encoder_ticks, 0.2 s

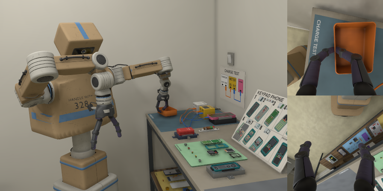R joints 121 23 -100 106 -84 26 83, 369 -177 187, 0 0 -100, 0 100 0, 126, tips 0 -74 146, 0 74 147. L joints 105 46 103 89 48 14 11, 33 732 40, -29 17 -94, 50 87 0, 0, tips 0 6 145, 0 -6 145. Torso joints 450. Base. Camera 1127 -938 581, -59 78 -21, 81 59 -5
3424,2305,907,3255,1096,2342,2987,126,0,-74,146,0,74,147,3248,2566,3222,3061,2590,2204,2170,0,0,6,145,0,-6,145,450,0,0,2048

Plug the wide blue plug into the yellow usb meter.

3422,2306,906,3256,1097,2340,2988,126,0,-74,146,0,74,147,3268,2537,3193,3131,2596,2180,2118,0,0,-22,126,0,34,115,451,0,0,2048
